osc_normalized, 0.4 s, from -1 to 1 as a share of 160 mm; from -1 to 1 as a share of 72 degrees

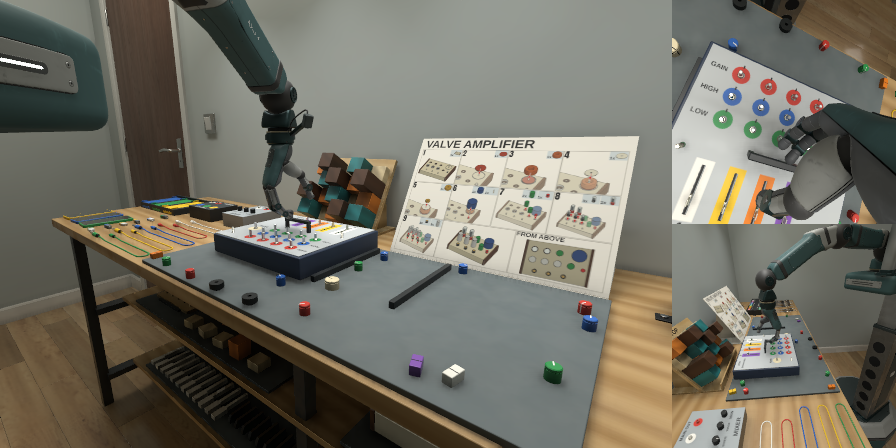R 137 673 125, 45 40 -80, -60 -53 -60, 48, tips 15 17 124, 21 85 125, 4 75 125. Base. Camera 412 -83 266, -24 94 -23, 97 24 -1

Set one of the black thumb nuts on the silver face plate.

[-0.005, 0.000, 0.171, 0.000, 0.000, 0.000, 0.09, 0.000, 0.000, 0.000, -0.001, -0.029, -0.001, 0.000, 0.000, 0.000, 0.000, 0.000, 0.000]
